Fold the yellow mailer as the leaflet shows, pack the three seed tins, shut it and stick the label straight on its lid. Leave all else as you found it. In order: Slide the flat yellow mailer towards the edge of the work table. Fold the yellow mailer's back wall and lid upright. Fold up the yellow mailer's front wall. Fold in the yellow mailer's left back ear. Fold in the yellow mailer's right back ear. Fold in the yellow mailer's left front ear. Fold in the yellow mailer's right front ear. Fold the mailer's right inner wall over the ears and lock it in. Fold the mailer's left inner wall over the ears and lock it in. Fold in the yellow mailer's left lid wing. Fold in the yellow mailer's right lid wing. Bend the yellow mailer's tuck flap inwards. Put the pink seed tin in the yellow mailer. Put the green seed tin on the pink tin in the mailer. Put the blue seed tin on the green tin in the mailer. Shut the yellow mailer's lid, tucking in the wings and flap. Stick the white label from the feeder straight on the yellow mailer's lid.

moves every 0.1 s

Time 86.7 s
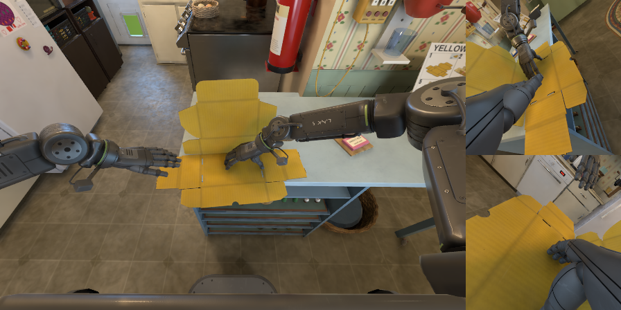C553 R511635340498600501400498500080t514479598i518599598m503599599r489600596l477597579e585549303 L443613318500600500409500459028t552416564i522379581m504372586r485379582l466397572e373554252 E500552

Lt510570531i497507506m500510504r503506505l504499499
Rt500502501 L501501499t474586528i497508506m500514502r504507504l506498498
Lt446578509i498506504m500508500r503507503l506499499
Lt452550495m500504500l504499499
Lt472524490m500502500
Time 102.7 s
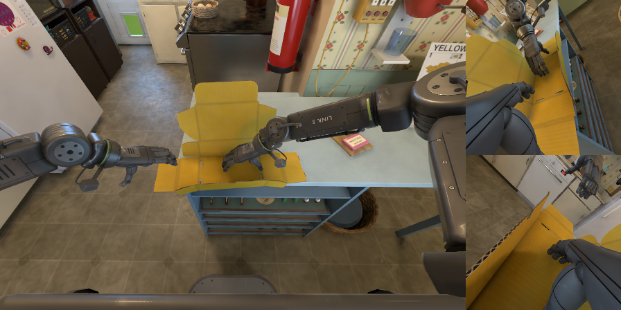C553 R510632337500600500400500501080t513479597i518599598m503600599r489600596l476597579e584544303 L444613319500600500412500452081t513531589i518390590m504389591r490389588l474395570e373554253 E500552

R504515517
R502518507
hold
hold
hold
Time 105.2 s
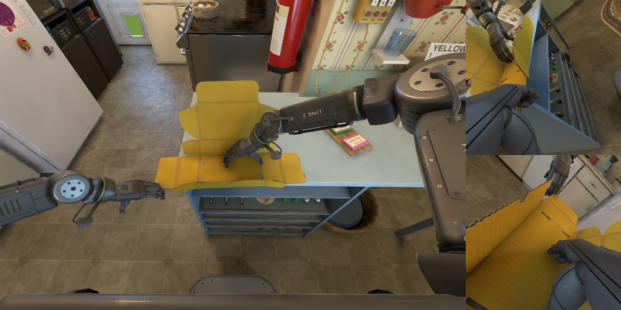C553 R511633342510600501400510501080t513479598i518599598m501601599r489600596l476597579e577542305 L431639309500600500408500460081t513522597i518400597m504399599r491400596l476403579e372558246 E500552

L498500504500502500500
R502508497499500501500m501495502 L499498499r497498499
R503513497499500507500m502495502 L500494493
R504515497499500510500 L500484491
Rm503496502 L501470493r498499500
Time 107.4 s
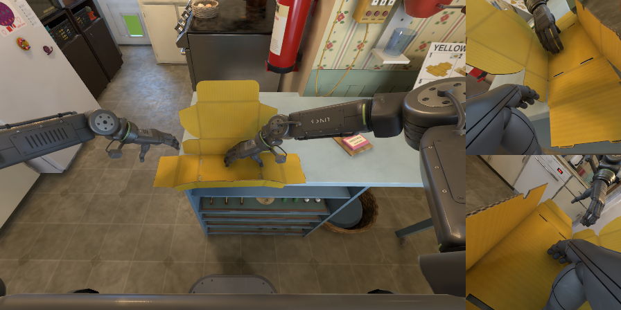C553 R511635342498600501400498502080t513479598i518599598m503601599r489600596l476597579e584550303 L440626348500600500411500455081t513520598i518401598m504400599r489400596l477405580e383557275 E500552

R494491498499497498500m503490504
R492493489500502498500m503491503 L501500498
R491496479500508498500t500499500
R491500472501512499500m498505497
R493501466500511499500t501498499m498508497
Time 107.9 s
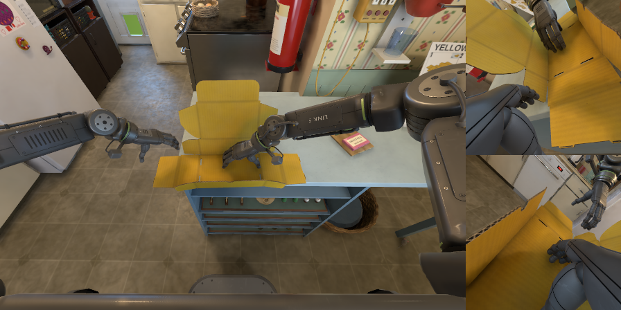C553 R508633338500600500400500506080t512480598i518599598m506592602r489600596l477597579e581544303 L440626347500600500411500455081t513520598i518401598m504400599r489400596l477405580e383556274 E500552

R497502467m498507497
R499501476500504500500
hold
hold
hold
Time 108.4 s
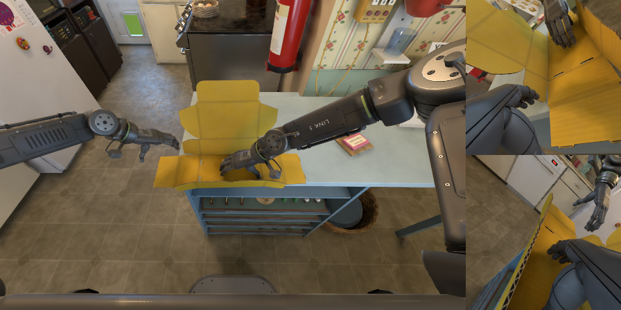C553 R507634331500600500401500513080t513479598i518599598m504599599r489600596l477597579e578537303 L440626347500600500411500455081t513520598i518401598m504400599r489400596l477405580e383557275 E500552

hold
R501500489 L502499497
R501500481
R501500478
R500500480 L501499497
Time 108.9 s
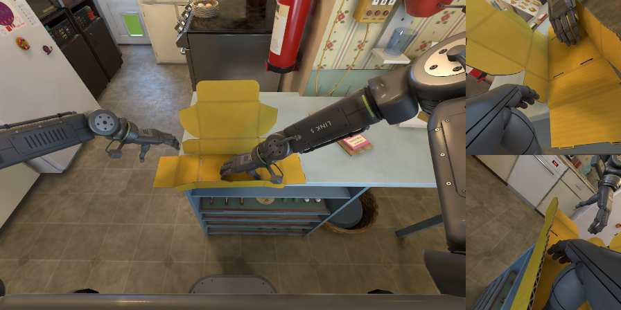C553 R507634326500600500401500513080t513479598i518599598m504599599r489600596l476597579e577534303 L440626347500600500411500455081t513520598i518401598m504400599r489400596l477405580e383556274 E500552

R500500484
R500500488
hold
R500500497 L502501500
R498500514500502500500 L505506514
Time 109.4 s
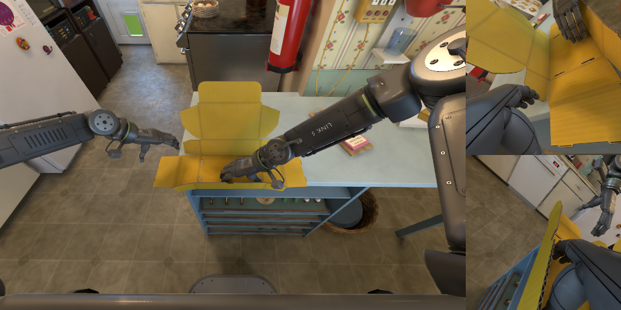C553 R507633324500600500401500513080t513479598i518599598m504599599r489600596l477597579e576532303 L440626347500600500411500455081t513520598i518401598m504400599r489400596l477405580e383556274 E500552

R497500531500504500500 L509512529
R500500538500500500500 L514516540
R505499536500495500500 L520516541
R509497530500490500500 L533513528
R510497525501488501500 L542509513e537509536
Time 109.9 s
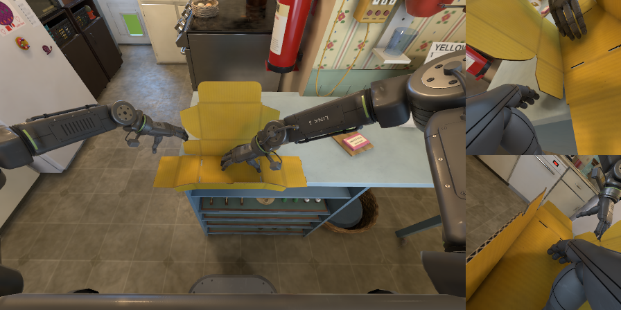C553 R508633336501600499400501509080t513479598i518599598m504599599r489600596l477597579e580540303 L447631360500600499411500455081t513520598i518401598m504400599r489400596l477405580e392561285 E500552

R508505517501490501500 L537505503
R505515509 L521502496
R502516503 L495500481
L477498464501502500500
L477498448500505500500
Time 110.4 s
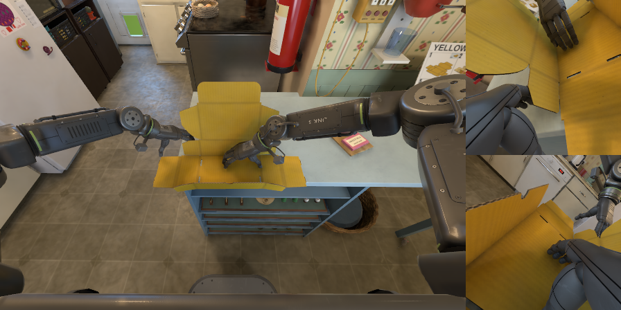C553 R509636341498600500400498502080t513479597i518599598m504600598r489600596l477597579e582549303 L449632356500600501411500455081t513520598i517400598m504400599r489400596l477405580e392560287 E500552

L489498441500507500500
Rm499500502 L507499446499510500500e489498487
Rm499500502 L521499456499512501500i501501500e499499499
L531501469499515501500e510503513
Rm498500502 L535504478499517501500e517508521
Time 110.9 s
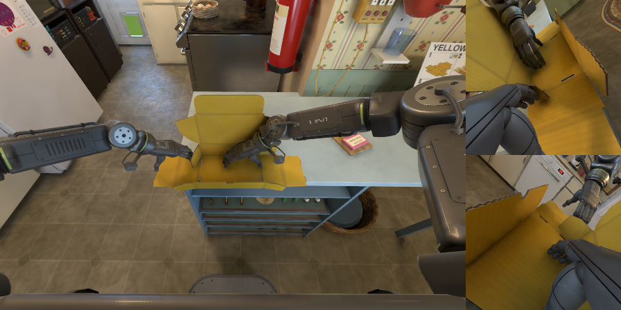C553 R509635341498600501400498502080t513479597i518599598m504600598r489600596l477597579e583549304 L453631339500600500405500468081t513520598i517402599m504400599r489400596l477405580e385558279 E500552

Rt499501500 L534505490499519500500e523512527
Rm498500502 L530505500500519500500e526513529
Rt499501501m498500502 L525505505500516500500i500499500e528513530
R500507498t500501501 L521504507500512500500
L518504506l500498499
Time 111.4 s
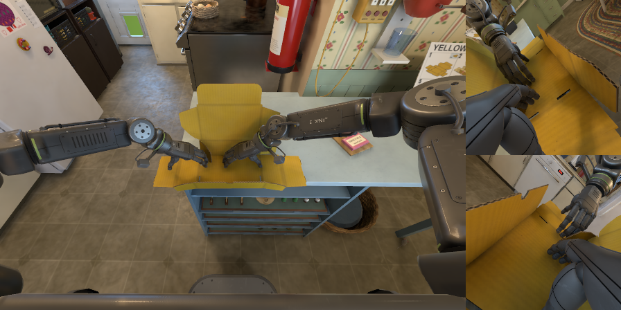C553 R509635341498600501400498502080t513479598i518599598m504600599r489600596l477597579e583549304 L463633339500600500401500489081t513520598i518401598m504400599r489400596l477405581e391560286 E500552

Rt499502501 L514505504
Rm497500502 L509510503l499498498
L505514501l499498498
L502513500l499498498
hold
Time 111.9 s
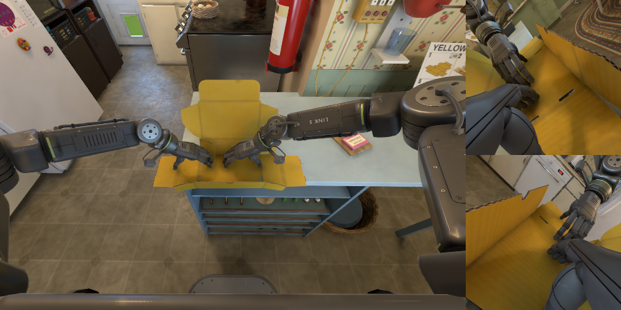C553 R509635342498600501400498502080t512479598i518599598m503600600r489600596l477597579e583549304 L466635341501600501400501491081t513521598i518401598m504400598r489400596l477403578e394563289 E500552

Rt500502501
hold
Lm499500502
Rt500503501
R500506499 Lm499500502
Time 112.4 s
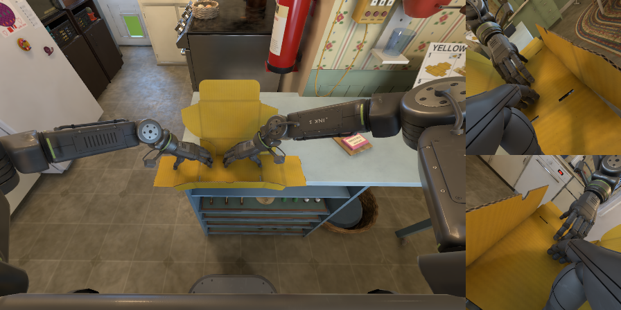C553 R509635342498600501400498502080t512479598i518599598m503600600r489600596l477597579e583550304 L466635341502600501400502491081t513521598i518401598m504400599r489400596l476403578e394563289 E500552

R500497499 Ll499500500
R503488498499501497500t501502501 Lm499500502
R520483495499504497500
R541482492500508498500t501500500m501500499
R559486488500511499500t500499500
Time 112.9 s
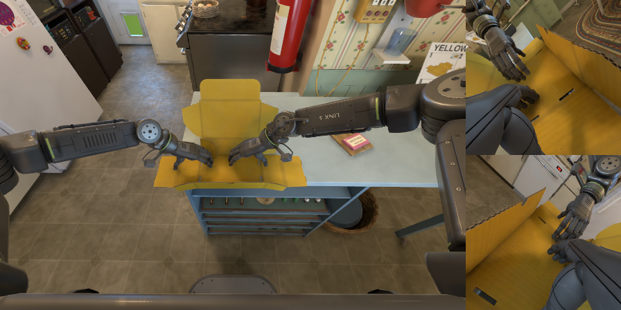C553 R516630340500600500400500506080t513481598i518599598m502600600r489600596l477597579e587544301 L467635340502600501400502491081t513521598i518401598m504400599r489400596l476402578e395563289 E500552

R568489487500513500500e548497471 Lm497501502
R571491487500513500500m501500499e553507464
R571491488499513500500t500499499e553514459 Lt499499501l499500501
R571492492499514499500e550521456
R569494498499516499500e540522461 Ll500501501
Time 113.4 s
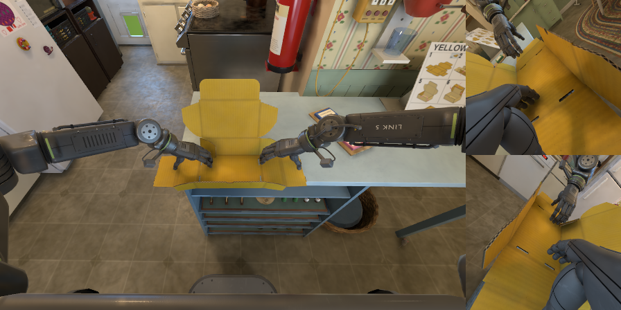C553 R542626336499600500403499523080t513480598i518599598m503600599r489600596l477597579e608543286 L467635341502600501400502491081t513521598i518401598m504401599r489400596l476403579e394563289 E500552

R564497513500519499500 Lt499498500
R557502530500521499500
R544507545500518499500
R528511554500514499500 Lm497500501
R506514557
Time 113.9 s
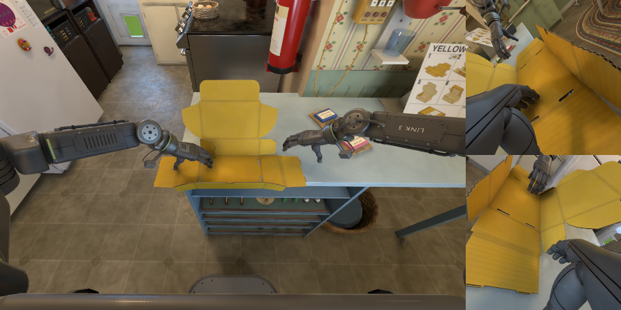C553 R560628349500600499411500545080t513480597i518599598m503600599r489600596l477597579e614549279 L466636341502600501400502491081t512520598i518401598m504400599r489400596l476404579e394563289 E500552

R485515555
R467513540501502500500 Lt500499501
R456510523 Lm497500502
R455506508 Lt500499501
R461504498
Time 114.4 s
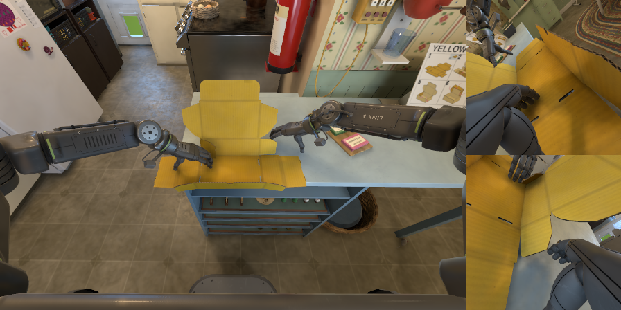C553 R549632362500600500412500547080t513480597i518599598m503600599r489600596l477597579e602553292 L467636340502600501400502491081t513521598i518401598m503400600r489400596l476404579e394563289 E500552

R480501489
R500500481501499500500
R517499475 Lm497500501
R523499469500498500500
R516499458500496500500 Lt500499500
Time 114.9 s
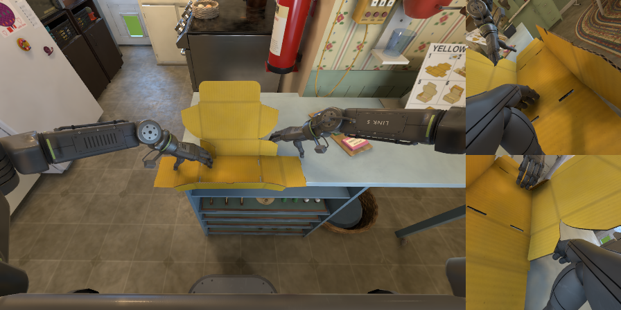C553 R549632355500600501411499546080t513480597i517599598m503600599r489600596l477597579e605551289 L467636340502600501400502491081t513521598i518401598m503400600r489400596l477404579e394563289 E500552

R503499448499493500500
R488499449499490500500e509502491 Ll499501500
R478499458499488499500
R470502469499485499500i501500501 Ll500501501
R466504479500483500500 Ll500501502
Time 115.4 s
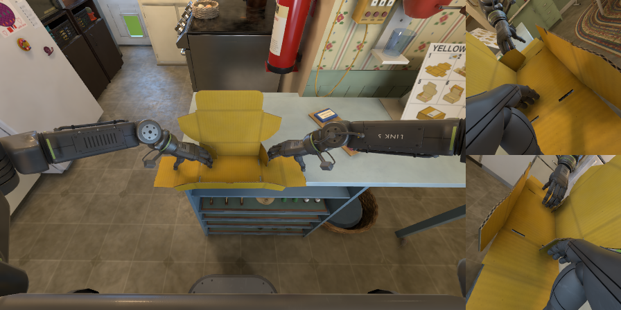C553 R544631339500600500406500534080t513480597i517599599m503600599r489600596l477597579e610548284 L466636341502600501400502491081t513520598i518401598m503400599r489400596l477405580e394563289 E500552

R468505490500481500500 Ll500502502
R472505499500481500500 Ll499501501
R477505505500484500500 Lm497501501l499500500
R480505507500488500500 Ll499498499
R483505506
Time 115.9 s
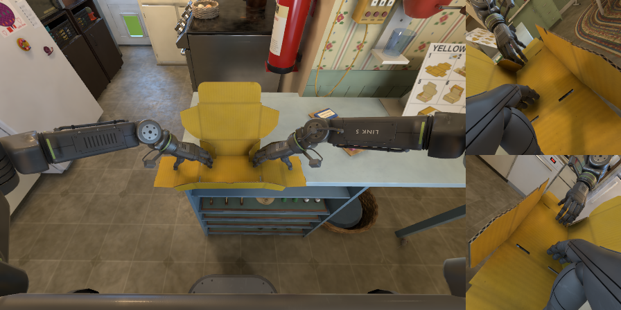C553 R534633339500600500401500513080t513480597i518599599m503599599r489600596l477597579e604552290 L466636341502600501400502491081t513520598i518401598m503400599r489400596l477405581e394563289 E500552

R486506505l499501499 Ll499498498
R491510502500499500500 Lt500500501
R496514501 Lm498501502l500500499
R499513500l499501499
hold
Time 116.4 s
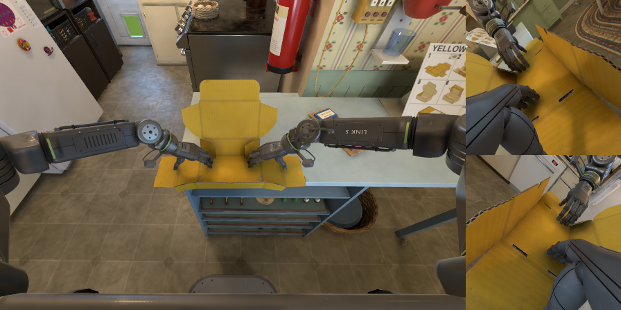C553 R530636341499600501401499511080t513479597i518599599m504600598r489600596l477596580e601555293 L466636341502600501400502491081t513521598i518401598m503400599r489400596l477407582e394563289 E500552

Lt499500500l499497497
R501507499m500500502l499501499 L500507499499500502500
Rt501500501i499500499 Ll498496496
Lt499499499
Rt500501501m499500502 Lt500499499l498495496
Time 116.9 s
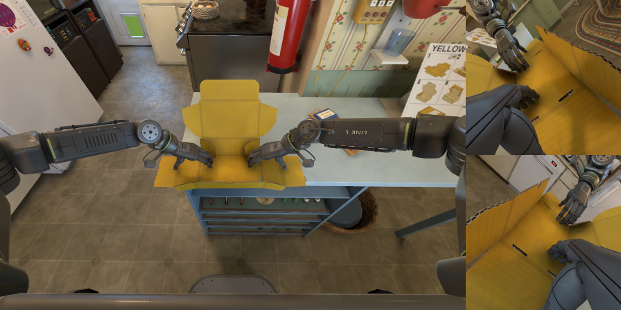C553 R530636341498600501401498511080t514479598i517599598m504599599r489600596l477595580e601555293 L467636341502600501400502491081t512521598i518401598m503400599r489400596l477405581e394563289 E500552

hold
Rt499501500l499502498 Ll499495495
Rt499501500l499502497 Lt501500500l499496496
Rl499502497
Rl499503497 Lm499501501
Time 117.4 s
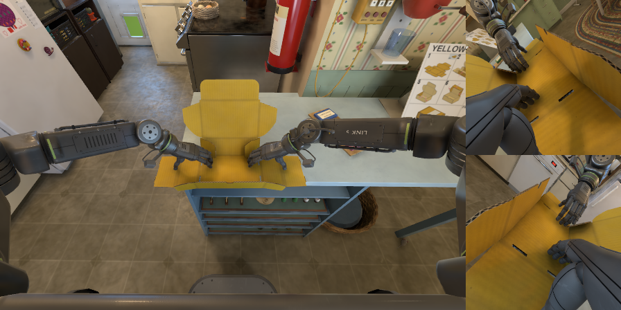C553 R530636341498600501401498511080t513479598i517599598m504600599r489600596l477595580e601555293 L466636341502600501400502492081t512520597i518401598m503400599r489400596l476399575e394564289 E500552

Rt499501500m498501502l498503496 Lt502500501l499500500
Rl498504495 L501504500
Rl498504495 L501498501499499503500l500502502
Rl498505494 L497494500499497502500l500503503
Rt499500500m498500501l498505493 L487491495499494502500l500503503
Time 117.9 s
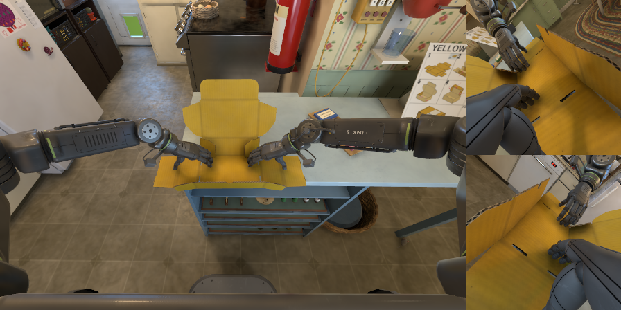C553 R530635341498600501401498511080t513480598i517599598m504600600r489600596l476598578e601555292 L466635341501600500400501490081t514521598i518401598m502401600r489400596l476401577e394563289 E500552

Rl498505493 L478490491500490501500t499500500m501500500l500503503
Rl498504494 L474492489500486501500
Rt498500500m497500501l498503495 L472493492500484501500m501499499
L469492499500483501500l501500500
Rt498501501l499502496 L470486497e490490489
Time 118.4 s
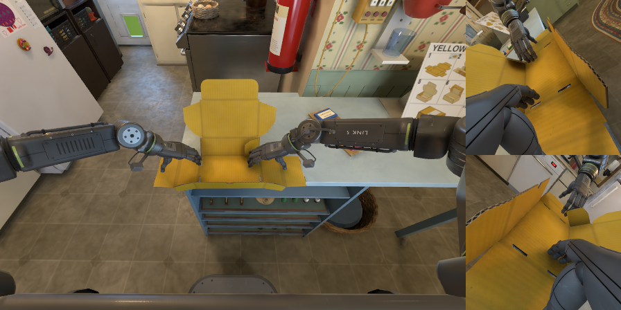C553 R530636341498600501401498511080t513479597i517599598m504600599r489600596l475601574e601555292 L456631339500600501404500472081t513521598i518401598m503400599r489400596l476404579e387559281 E500552

Rt499501501l499501497 L478476485499500503500e490487488
Rl499501497 L488466471499512506500
Rt498502501l499501498 L495460461498520508500
Rl499500498 L499461454498521508500
Rl499500498 L500468448498518507500
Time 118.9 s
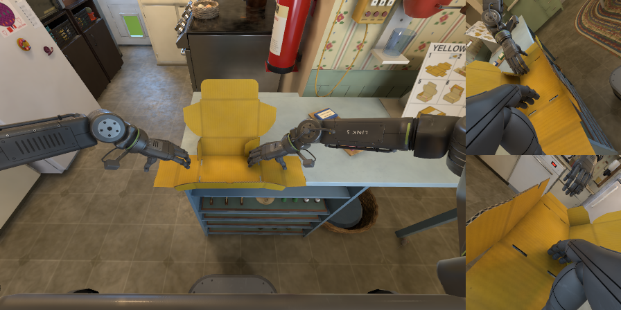C553 R530635341498600501401498511080t513479598i517599598m504599599r489600596l475601575e601555292 L451618327493600501401493487081t513521598i518401598m503400599r489400596l477404579e381553273 E500552

Rl499500498 L500478441498514505500
Rl499500498 L500488435
L501501436
Rl499501498 L501517446
Rt498503500m497501501l499501498 L501535464e498507497
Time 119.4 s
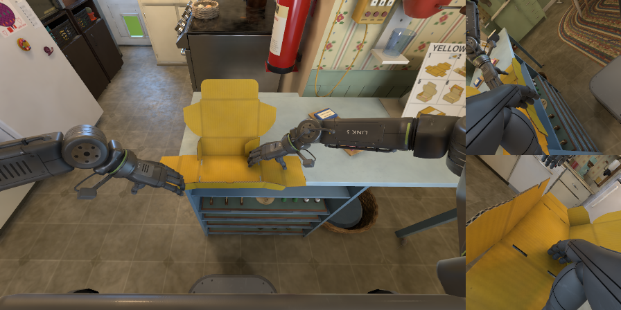C553 R530635341498600501401498511080t512479598i517599598m503600599r489600596l475600576e601555293 L451616306490599501401490496081t513521598i518401598m503400599r489400596l477404579e375553261 E500552

Rl499501497 L501551484
Rl499501497 L496552505
Rt500502501l499501497 L485539525499500499500
Rl499502497 L481521541500501498500
Rt500501501m498499502l499502497 L488508549501501497500l499499499
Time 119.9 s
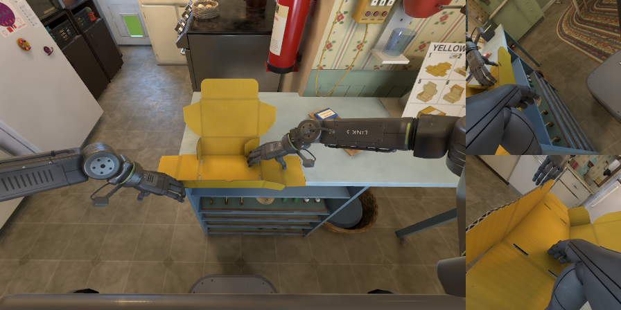C553 R530635341498600501401498511080t513480597i517599598m502602599r489600596l476600576e601555292 L447630311491600499400491497081t513521598i518401598m503400599r489400596l477403579e376556264 E500552

Rt501501501l499502497 L504503549501502496500
Rt503501500l499502497 L522502544501503495500l499498498
Rt503501500m500497502l499502497 L532502535501503495500l499498498
Rt502500500m501497502l499502497 L533503525501502494500e526507540
Rm501496503l499502497 L530504517501500495500l498497498e523509532
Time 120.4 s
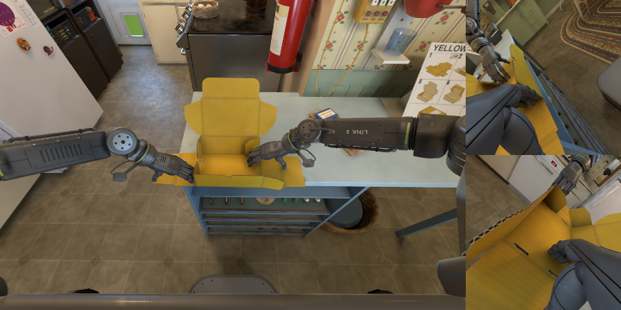C553 R530635341498600501401498511080t515480597i517599598m501602599r489600596l476600576e602555292 L455631326498600500400498500081t513521598i518402599m504404601r489400596l477405580e383558276 E500552

Rl499502497 L527505511500500496500l499498498e521507528
Rm502496503l499502497 L526504507
Rm502496502l498502497 L525504503i500494497
Rm502495502l498502497 L522504500i500494497
Rl498502497 L518504497i501495497
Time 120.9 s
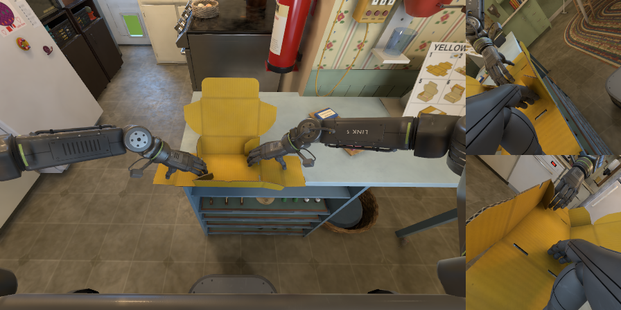C553 R530635341498600501401498511080t515479597i517599598m502602599r489600596l476600576e602555292 L464632328500600500400500500081t513521598i517401598m503400599r489400596l476403578e389559283 E500552

Rm502494503l498502497 L514503496i501496498l500500501
Rl499502497
Rm503493503l499502497
Rl499501497 Li501500500
Rt501500500m503492503l499501497
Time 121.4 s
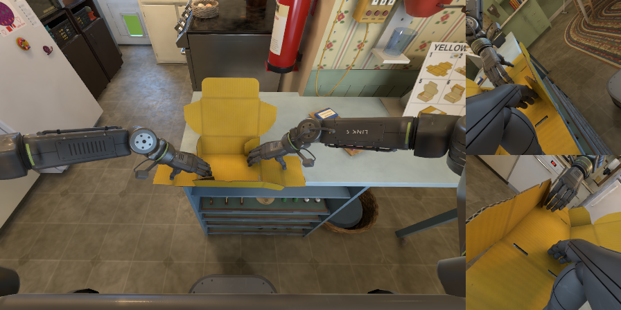C553 R530635341498600501401498511080t515479597i517599598m502602599r489600596l476600576e602555292 L467633328500600500400500500081t513521598i517399597m503400599r489400596l476404580e390559285 E500552

Rl498501497 Li501501501
Rm503492503l498501497
Rm503491503l498501497
Rm503491504l499502497 L494500498i501502501
Rt501500500l499502497 L480498497
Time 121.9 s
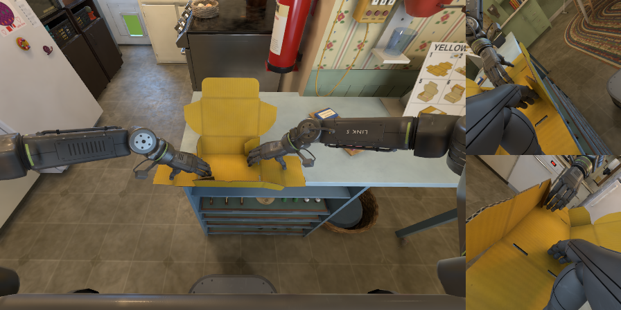C553 R530635341498600501401498512080t515479597i517599598m503601599r489600596l475600576e601555292 L466633328500600500400500500081t513521598i518400598m503400599r489400596l476404580e390559284 E500552

Rm503490504l499502497 L468493495500500502500
Rl499501497 L460488491500500503500i501501501
Rl499501497 L467476493500499504500t500495502i501506503m500505503r500504503l500510507
Rm504489504l499502497 L484460501500496502500t500489505i500511506m500511506r500510506e496484496
Rl499502497 L502450510500493500500t500489505i499512506m500512505r500511505l500508506
